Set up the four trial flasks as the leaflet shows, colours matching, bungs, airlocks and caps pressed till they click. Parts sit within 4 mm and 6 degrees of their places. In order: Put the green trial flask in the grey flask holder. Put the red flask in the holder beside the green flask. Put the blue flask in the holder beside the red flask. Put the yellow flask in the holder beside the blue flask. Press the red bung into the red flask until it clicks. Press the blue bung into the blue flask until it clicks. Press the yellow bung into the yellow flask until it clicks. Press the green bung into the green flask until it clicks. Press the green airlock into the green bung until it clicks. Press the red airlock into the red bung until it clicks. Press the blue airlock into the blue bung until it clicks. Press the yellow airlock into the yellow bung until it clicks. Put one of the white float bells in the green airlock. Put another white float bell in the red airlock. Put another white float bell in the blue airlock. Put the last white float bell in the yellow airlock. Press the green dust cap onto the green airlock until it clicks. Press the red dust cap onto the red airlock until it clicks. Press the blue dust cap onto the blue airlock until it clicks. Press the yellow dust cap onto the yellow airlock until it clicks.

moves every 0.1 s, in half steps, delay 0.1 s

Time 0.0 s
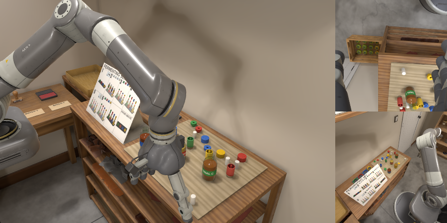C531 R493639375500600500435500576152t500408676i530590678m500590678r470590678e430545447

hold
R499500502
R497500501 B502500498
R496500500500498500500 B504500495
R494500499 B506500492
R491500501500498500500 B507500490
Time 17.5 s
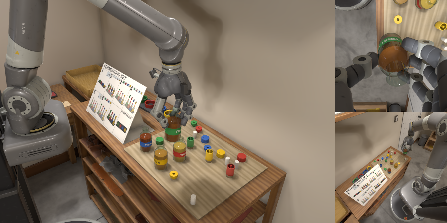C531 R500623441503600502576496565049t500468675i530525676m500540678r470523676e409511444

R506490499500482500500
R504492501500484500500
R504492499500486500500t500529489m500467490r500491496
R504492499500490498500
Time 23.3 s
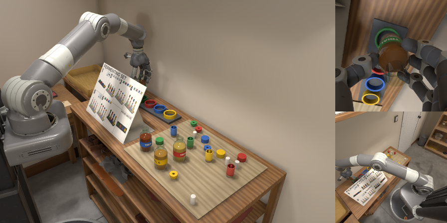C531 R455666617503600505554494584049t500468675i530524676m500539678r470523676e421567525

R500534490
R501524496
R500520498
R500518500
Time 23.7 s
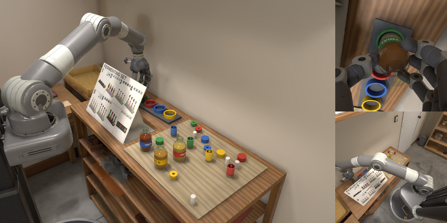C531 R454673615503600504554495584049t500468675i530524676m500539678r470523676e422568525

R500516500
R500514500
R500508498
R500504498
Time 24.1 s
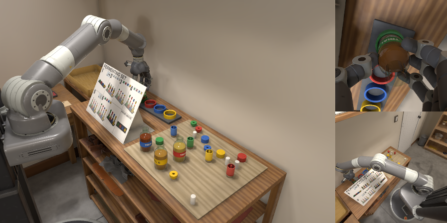C531 R454677615503600504554495584049t500468675i530524676m500539678r470523676e422571526

hold
R500498500
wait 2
R500498500500498500500t500522493i500492497m500475493r500494498
R500498500500496500500t500508498i500497499m500491498r500498499
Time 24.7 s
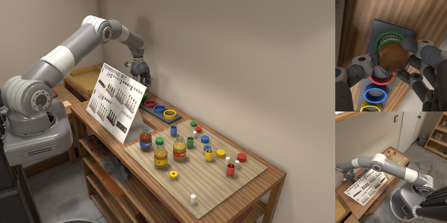C531 R455678615503600504554495584049t500468675i530524676m500539678r470523676e423571526

Rt500499500i500501500m500501500r500501500
R500498498t500498500i500502500m500502500r500502500
Rt500497500i500503500m500503500r500504500
Rt500497500i500504500m500504500r500504500
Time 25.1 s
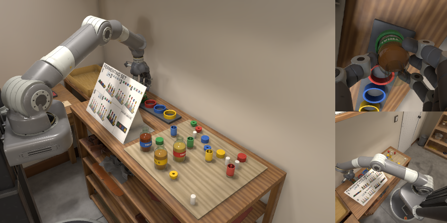C531 R455678615503600504553495585053t500465676i530526676m500541678r470525676e423571526

Rt500488500i500519501m500511500r500519501
Rt500488500i500519501m500508500r500518502
Ri500514501m500503500
Rt500496500m500497500
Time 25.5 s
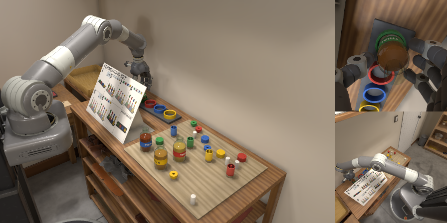C531 R455678615503600504553495585070t500457676i530540677m500550678r470539677e423571526

R500486500t500495500i500504500m500499499r500505500
R500460500
R501432496t500497500m500501500
R503412492r500502500
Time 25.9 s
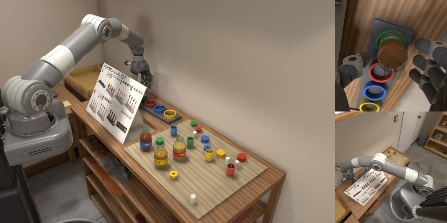C531 R455674615503600504553495585074t500451676i530547678m500548678r470547678e422569525

R519422470
R540456439498498502500
R553484417498496502500
R558494412500496502500
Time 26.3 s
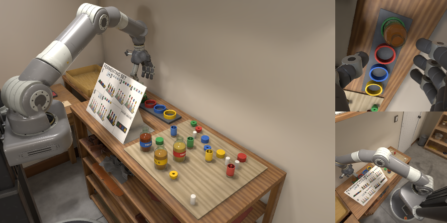C531 R459659608503600504552495585076t500450676i530548677m500549678r470548678e423557518

R556498411500496500500
R556500411500494500500
R556498411
R558498410498496500500e530472446
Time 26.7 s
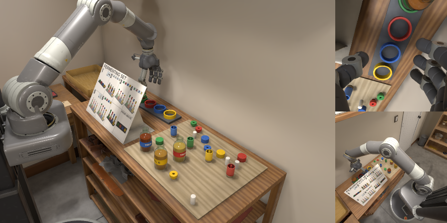C531 R472658588503600505549494587076t500450676i530548677m500549678r470548678e430546505

R556500411498494500500
R556500411498494502500
R554500411498494502500
R554498409500494500500
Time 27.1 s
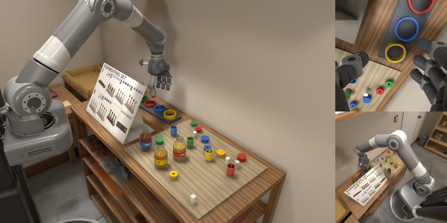C531 R484658568502600505545495589076t500450676i530548677m500549678r470548678e436540493

R553498407500494500500
R549498406500494500500
R544500408498494500500
R543500405498494500500
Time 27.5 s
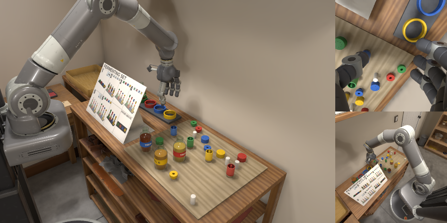C531 R496658548502600505541494591076t500450676i530548677m500549678r470548678e440536481

R541500403500494500500
R537500400500496500500
R529498399498496502500
R523498398498494502500
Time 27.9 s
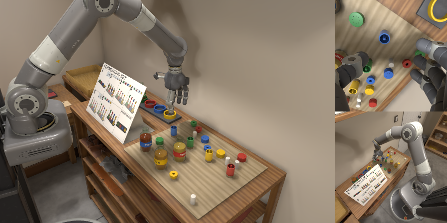C531 R505658526502600505537494593076t500450676i530548677m500549678r470548678e442532470

R516498397500494500500
R506500394500496500500
R501500397
R499502399498498500500
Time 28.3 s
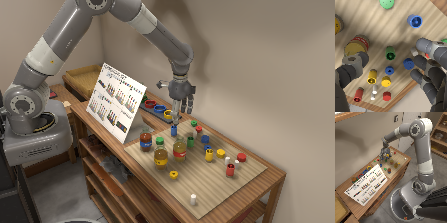C531 R509657503502600505533494594076t500450676i530548677m500549678r470548678e441528458

R499508413
R497516437
R499516465
R500508488
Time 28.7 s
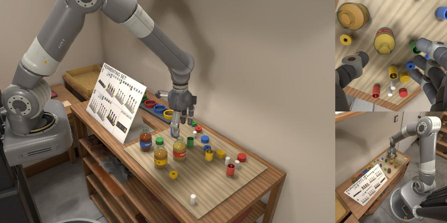C531 R508659484502600505532495595076t500450676i530548677m500549678r470548678e439526450

hold
hold
R502528498
R505558497
